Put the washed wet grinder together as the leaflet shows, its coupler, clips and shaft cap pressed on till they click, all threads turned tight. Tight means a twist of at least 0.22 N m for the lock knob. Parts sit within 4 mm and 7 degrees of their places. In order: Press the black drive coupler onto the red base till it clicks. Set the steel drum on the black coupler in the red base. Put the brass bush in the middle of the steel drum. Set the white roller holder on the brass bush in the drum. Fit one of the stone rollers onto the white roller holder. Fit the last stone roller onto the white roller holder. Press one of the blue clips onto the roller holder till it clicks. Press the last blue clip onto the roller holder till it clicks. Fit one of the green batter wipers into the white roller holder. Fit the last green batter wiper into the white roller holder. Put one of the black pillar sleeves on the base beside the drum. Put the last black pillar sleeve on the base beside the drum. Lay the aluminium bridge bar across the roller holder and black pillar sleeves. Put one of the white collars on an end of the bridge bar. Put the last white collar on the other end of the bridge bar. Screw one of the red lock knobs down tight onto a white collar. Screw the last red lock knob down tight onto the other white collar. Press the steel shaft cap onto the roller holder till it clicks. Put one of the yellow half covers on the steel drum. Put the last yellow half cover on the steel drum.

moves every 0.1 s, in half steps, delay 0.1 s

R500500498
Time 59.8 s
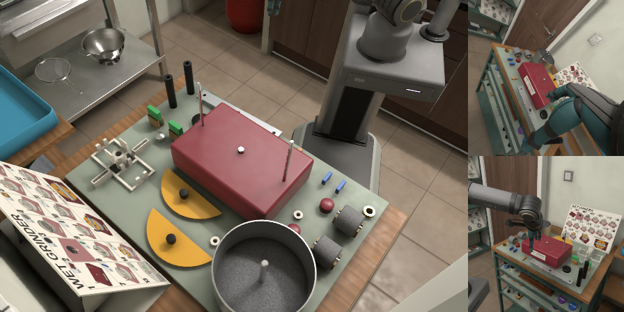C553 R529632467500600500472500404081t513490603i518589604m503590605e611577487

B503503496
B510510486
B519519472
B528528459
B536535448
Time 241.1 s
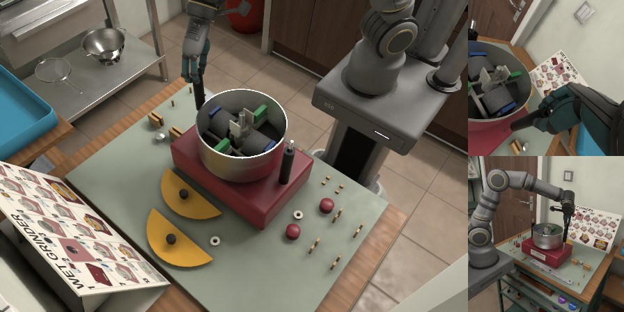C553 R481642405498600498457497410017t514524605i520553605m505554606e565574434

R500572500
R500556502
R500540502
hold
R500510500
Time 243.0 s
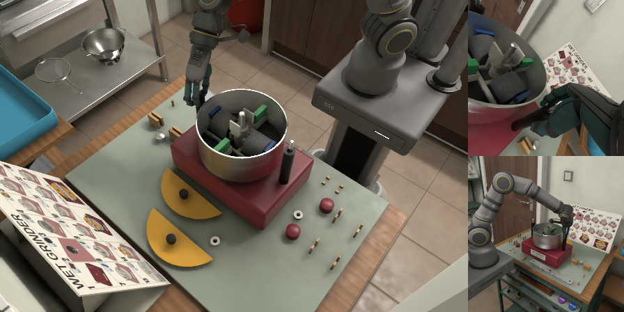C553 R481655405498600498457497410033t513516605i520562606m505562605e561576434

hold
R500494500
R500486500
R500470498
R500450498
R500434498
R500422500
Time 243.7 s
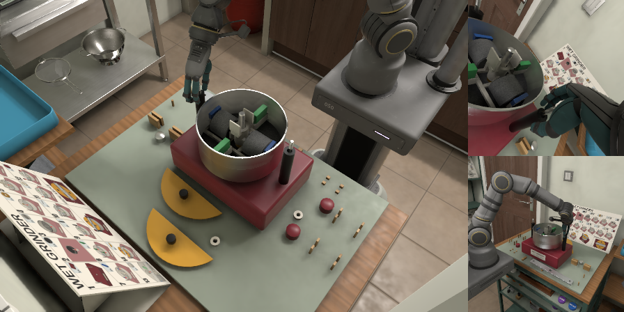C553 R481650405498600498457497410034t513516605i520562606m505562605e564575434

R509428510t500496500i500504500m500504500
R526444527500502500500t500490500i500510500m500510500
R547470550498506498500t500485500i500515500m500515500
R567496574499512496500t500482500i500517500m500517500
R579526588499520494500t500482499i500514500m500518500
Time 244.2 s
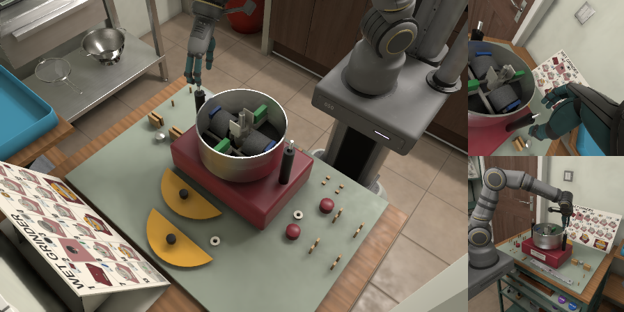C553 R486638410498600498455497411056t513506605i520574606m506574606e573571437

R580554592499524492500t500487498i500509499m500513499
R573580589498526489500i500507498
R563598585498524489500
R550612577499520492500m500501500
R540622565
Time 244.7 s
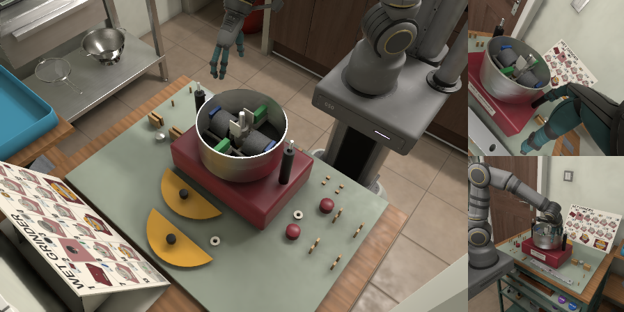C553 R500649426502600496442498418081t513490603i520585606m506589605e581569440

R528632549501508496500
R521640536
R513640522
R508634513
R503614507e411546500
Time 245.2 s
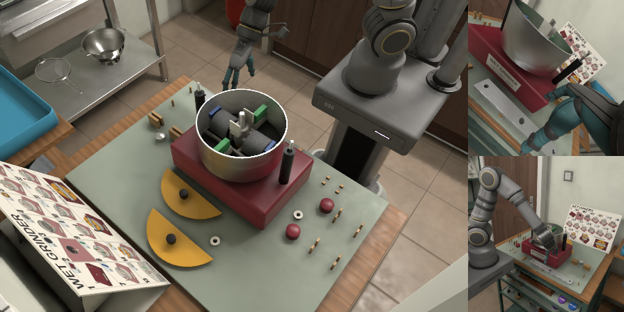C553 R506676436505600495437499422081t513490603i520586605m506590605e568573441

R501588504
R500558502
R500530500
hold
hold
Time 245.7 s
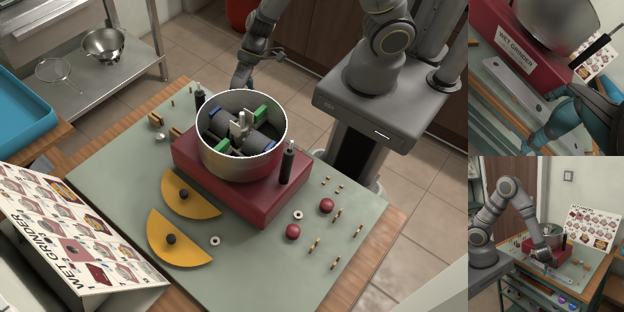C553 R507693437505600495437500422081t513490603i520586605m506590605e554580442

hold
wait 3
R503508496
R503516492502500500500
R503524492
R503528494
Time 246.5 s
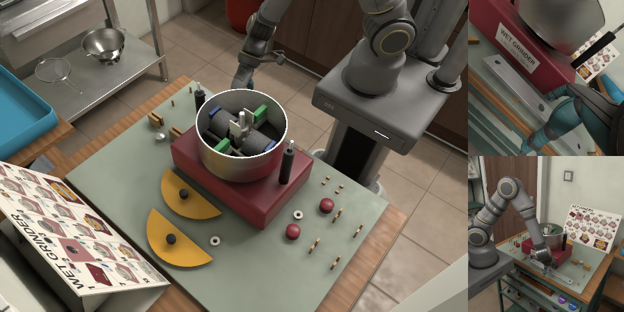C553 R507695436505600496437500422081t513490603i520586605m506590605e554581442

R500526498
R500522500
hold
hold
R503502505i500503499
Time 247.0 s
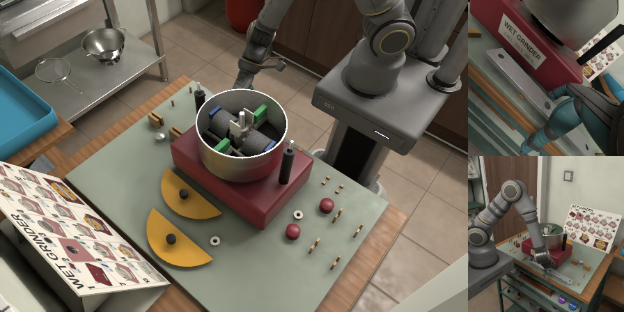C553 R507699436505600496437500422081t513490603i520587605m506590605e551583442

R508502511i500503499
R512502516i500503499
R514500516
hold
R502500502t500502501i500496501m500497500
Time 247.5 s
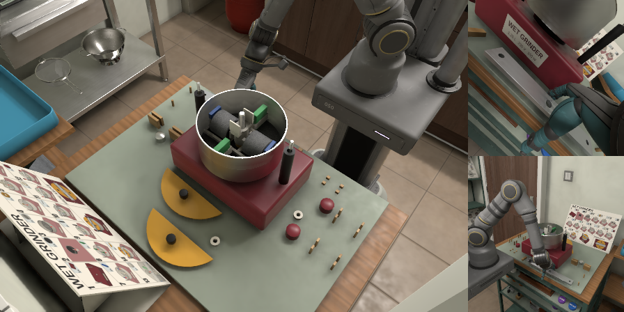C553 R509699438505600496437500422081t513490603i520591603m506590605e551583443

R496500497i500495502
R495500495t500505501i500498501
R495500493t500501500i500496501
R495500493t500505502i500494502m500497501
R495500493t500511503i500489502m500492501
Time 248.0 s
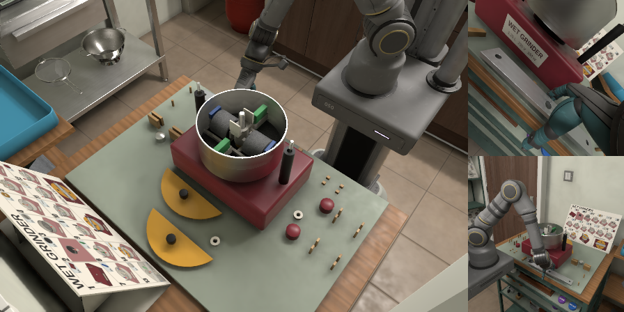C553 R509699438505600496437500422081t513493604i520586605m506587605e551583443

R495498493
R495500493t500504501i500496500m500497500
R493500493t500501500i500499499m500499499
R493500493t500501500i500499500m500499500
R495500493t500503500i500498500m500498500
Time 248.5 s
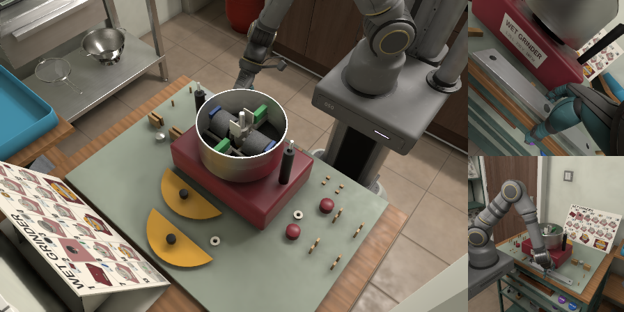C553 R508699437505600496437500422065t513502606i520578606m506580605e550583442

R495500493t500493498i500501499m500498500
R495500493t500498498i500497499m500496500
R495498493t500504498i500499499m500496499
R495498493t500508499i500496500m500495500
R495498493t500509500i500495500m500495500
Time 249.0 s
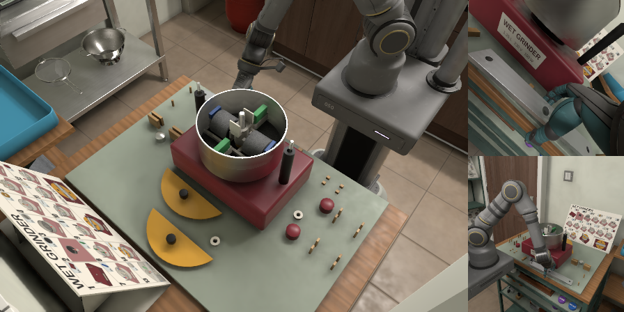C553 R507699435505600496437500422059t513504605i520575605m505575605e550584442

R493500493t500504500i500495500m500495500
R493500493t500504500i500495500m500495500
R495500493t500503500i500495500m500495500
Rt500504500i500495500m500495500
R499500496i500498500m500498500
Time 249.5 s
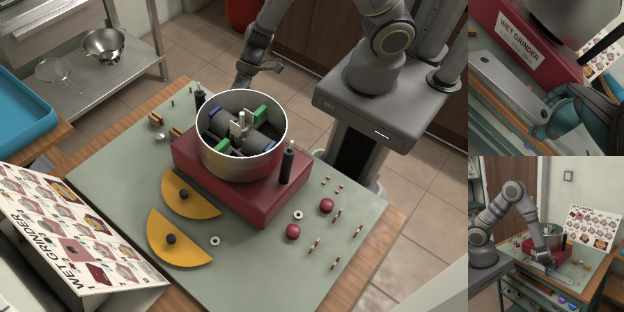C553 R506699434505600496437500422043t513511605i520567605m505567605e550584441

R498500498t500510499i500496500m500496499
Rt500513498i499494499m500494498
Rt501516497i499491499m500492498
hold
Rt501514497i500492499m500491499
R500496500
R500490500t501515497i500492499
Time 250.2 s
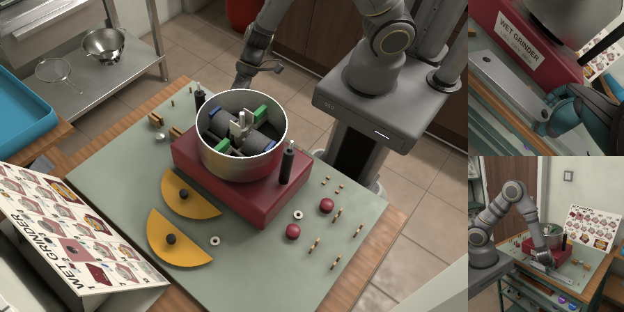C553 R506699434505600496437500422031t513518604i520562605m506563605e550584441

R500478500m499491498
R502466502
R502458502
R504454503
R504462503
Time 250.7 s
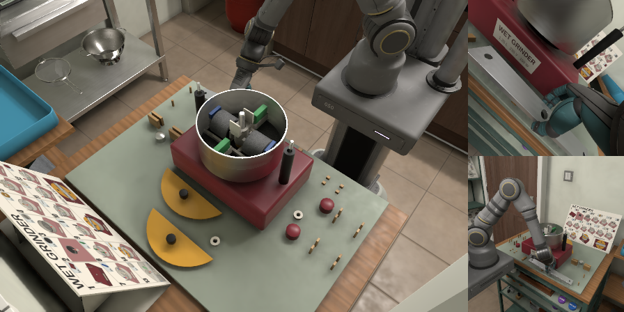C553 R506694434505600496437500422031t513518604i520562605m505562605e555580441

R502476502
hold
hold
hold
R498480498
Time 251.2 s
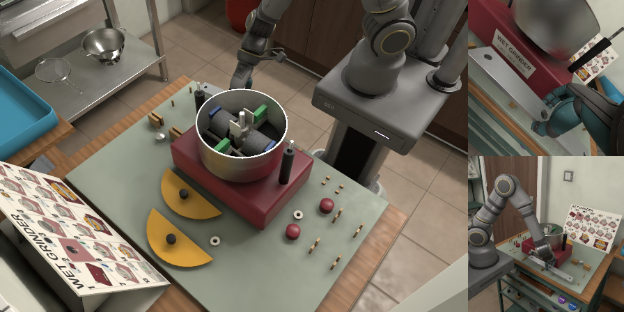C553 R506691435505600496437500422031t513518604i520561605m505562605e557579441

R500460498
R503428496
R509404493
R514380486502502502500
R520368477
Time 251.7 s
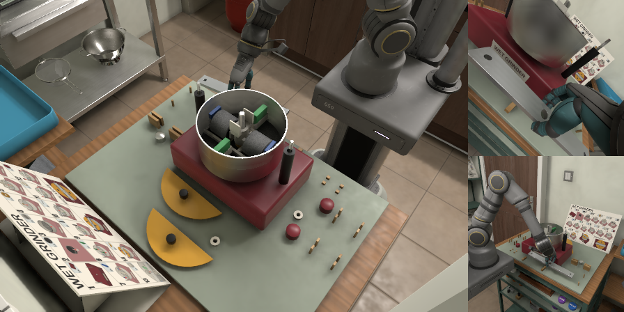C553 R507682434505600496437500422031t513518604i520561605m505562605e564574440

R522364463503504505500
R523368447503504505500
R512376427505504505500
R501388407505506505500
R489406391505506507500
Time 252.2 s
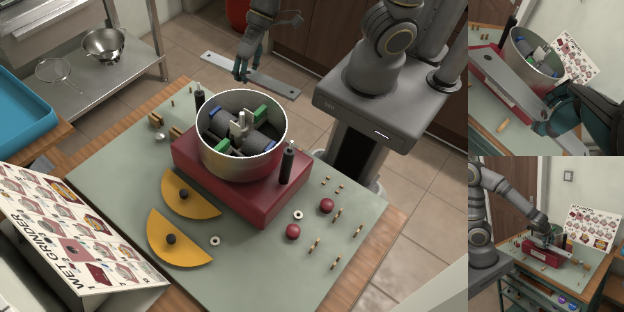C553 R510656426501600499435500424031t513518604i520561605m505562605e590568442

R481420377505506507500
R479438367505506507500
R482452361
R488470364501504504500
R494486375
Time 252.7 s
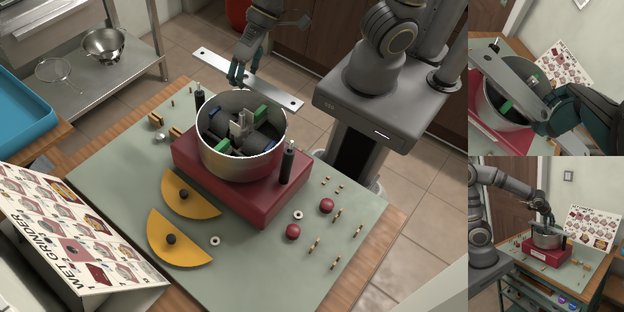C553 R507640403498600503433501426031t513518604i520561605m505562605e595568441

R498502402499502504500
R501514433
R500514464
hold
hold
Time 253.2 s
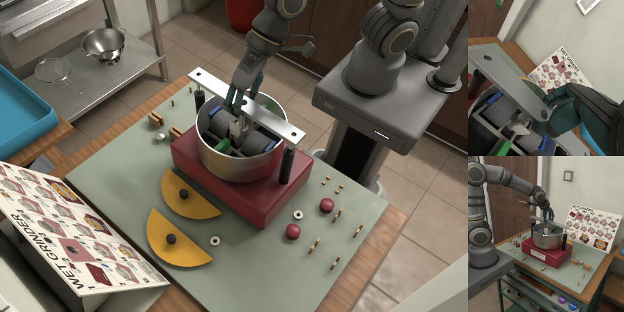C553 R506641384496600504432500427031t513518604i520561605m505562605e589568437

hold
R500498500
hold
R498498500
R495500503500500498500
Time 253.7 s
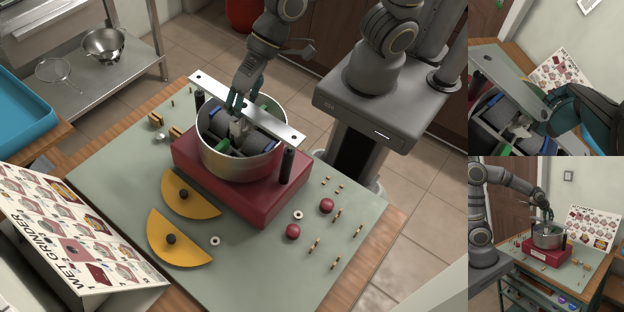C553 R506641383495600504432499427031t513518604i520561605m505562605e589568437

R493506503
R495512503
R498516502
R500518500
R500520500
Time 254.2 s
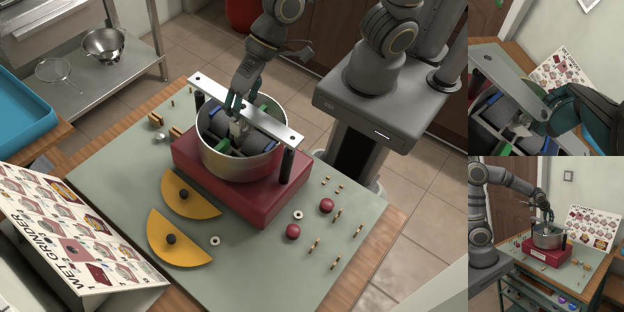C553 R506643384496600504432500427031t513518604i520561605m505562605e588568437

R498522500
R493518505
R486510514
R476502520
R469498527
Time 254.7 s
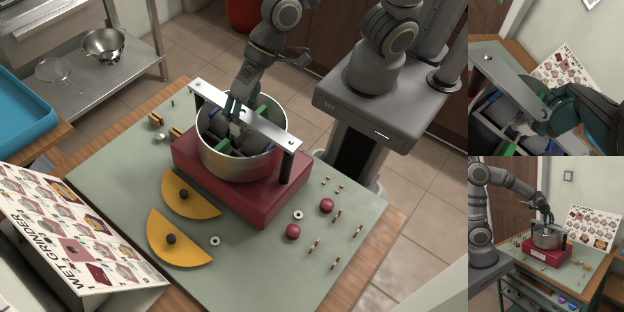C553 R505646384496600504432500427031t515518605i521561605m505562605e586568436

R464498533
R462498534
R469498527t497515496i498493499m500491497
R479498519
R488500510
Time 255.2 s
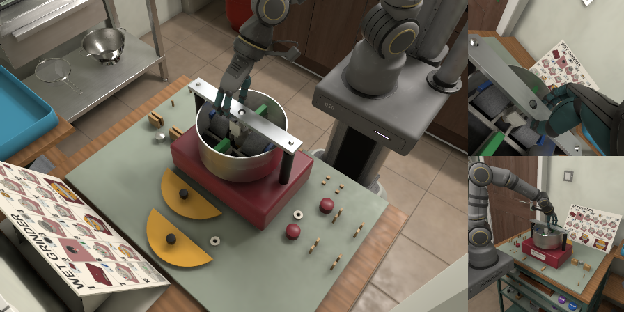C553 R500646389496600504432500427031t515518605i520562605m506562605e583569436

R495504505
R497510504
R497514504
R497518504
R497518504
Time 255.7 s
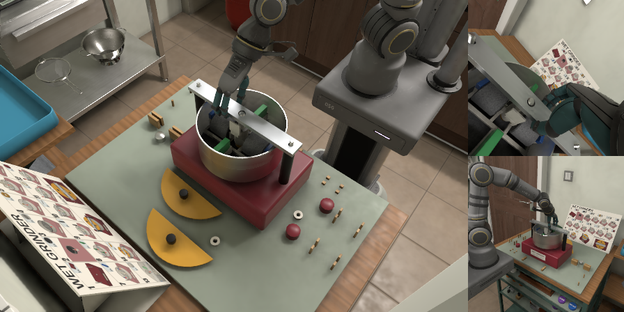C553 R500648389496600504432500427031t515518604i520562606m506562605e583569436

R495514503
R495508503
hold
hold
R495502503t497512498i500495499m500494498
Rt499504499i500498499m500498499
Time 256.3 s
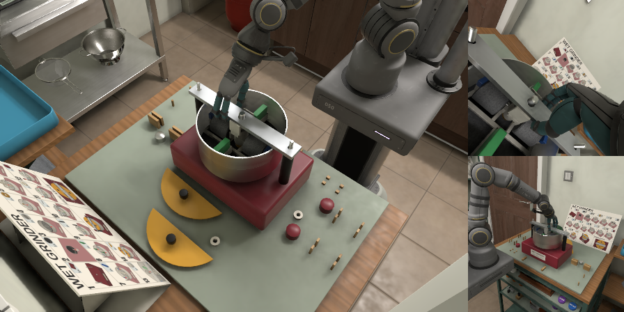C553 R500650389496600504432500427031t514518604i520562606m506562605e582569436

Rt500499500i500501500m500501500
R497502504t500499500i500502500m500501500
R497502504500500498500t500498500i500502500m500502500
Rt500498500i500502500m500502500
Rt500494500i500505500m500506500
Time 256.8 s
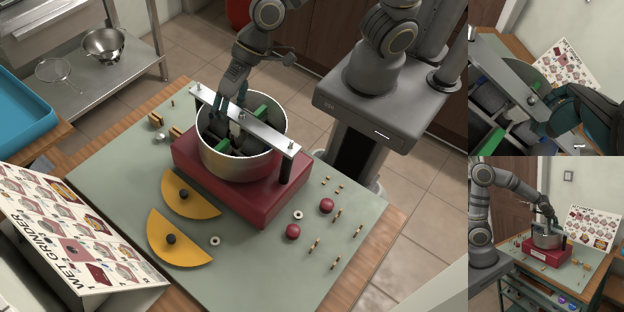C553 R499650390497600504432500427036t514516605i520564605m506564605e582569436

Rt499493500i500506500m499506500
Rm499504500
Rt499497500
R500498500t499499500
R500490500
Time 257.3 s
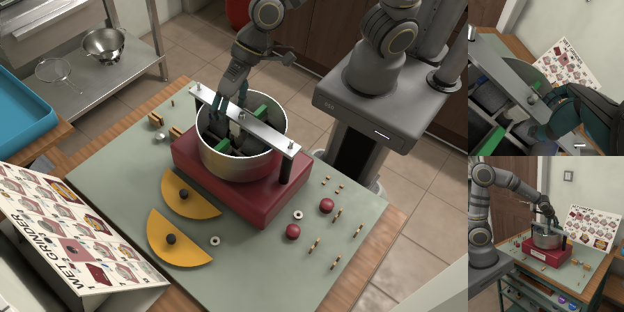C553 R499650390497600504432501427048t513509605i520570605m505570605e582569436

R498480500
R498464498
R499450492500502500500t500503500i500497500m500497500
R501448468500504500500t500505500i500495500m500495500
R502456439500508500500t500505500
